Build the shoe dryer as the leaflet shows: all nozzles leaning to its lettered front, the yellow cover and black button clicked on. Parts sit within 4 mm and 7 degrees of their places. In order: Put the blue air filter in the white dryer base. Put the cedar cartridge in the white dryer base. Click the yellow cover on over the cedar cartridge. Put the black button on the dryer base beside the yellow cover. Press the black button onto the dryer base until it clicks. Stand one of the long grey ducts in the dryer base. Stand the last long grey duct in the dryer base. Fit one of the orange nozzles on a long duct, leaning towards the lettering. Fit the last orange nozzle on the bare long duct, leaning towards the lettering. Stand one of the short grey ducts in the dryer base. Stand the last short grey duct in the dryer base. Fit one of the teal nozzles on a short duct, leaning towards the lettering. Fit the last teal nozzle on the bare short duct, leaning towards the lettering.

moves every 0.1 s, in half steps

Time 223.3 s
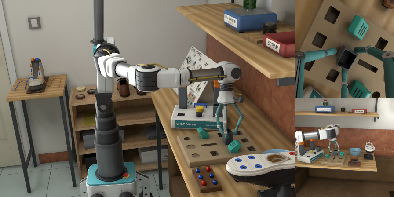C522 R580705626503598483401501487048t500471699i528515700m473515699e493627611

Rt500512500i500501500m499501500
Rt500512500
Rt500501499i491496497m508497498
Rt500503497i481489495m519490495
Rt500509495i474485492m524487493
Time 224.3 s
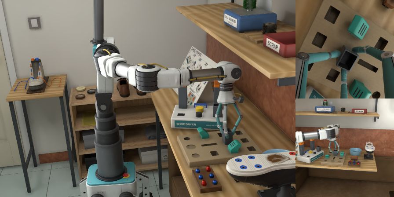C522 R580705627503598483401501487037t500483698i526512699m474513699e493627611

R497458502500502500500
R493452507503508498500
R484454516507520493500
R467458533515540487500
R447456550521560481500i475491493m524492493e444496468
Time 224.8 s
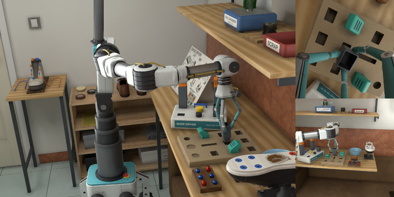C522 R579698628504599485400504496037t500483698i526512699m474513700e491625610

R427452574524576481500
R412452591525586483500
R406454603525590490500
R402458608523592494500t500509497m525493493
R402464613520592501500
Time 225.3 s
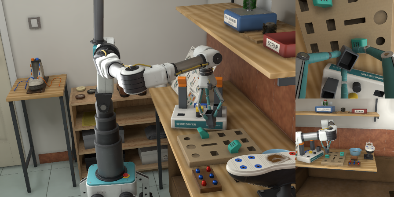C522 R564689646511599497414511550037t500483698i526512699m474513700e479625604

R404470614517592508500
R406476617515594514500
R410482617511594519500e528486512
R415490614507596524500e540486519
R423498608505596528500e549484525
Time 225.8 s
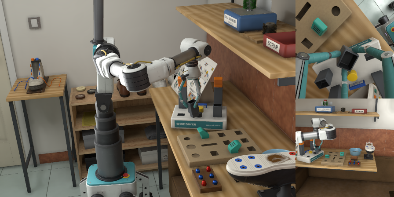C522 R544685670501600501465499594037t500483697i526512700m474514700e482623605

R431506601501594530500
R441512594500590532500
R452516579498574526500
R464518561499554520500t501507498i475492493m525492492
R475512539499532513500
